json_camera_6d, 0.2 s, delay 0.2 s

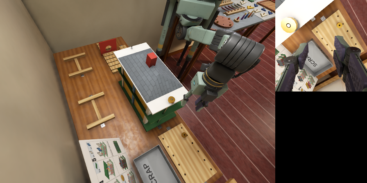R 207 46 502, -8 54 84, 99 17 -2, 44. Base. Camera 771, 7 -54 -84
{"arm": {"position": [0.207, 0.046, 0.502], "rotation": [0.152, -0.823, 0.547, 0.985, 0.169, -0.019], "gripper": 0.044}, "base": [0.000, 0.000, 0.000]}

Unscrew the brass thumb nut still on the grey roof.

{"arm": {"position": [0.152, 0.013, 0.512], "rotation": [0.388, -0.760, 0.522, 0.919, 0.362, -0.155], "gripper": 0.044}, "base": [0.000, 0.000, 0.000]}
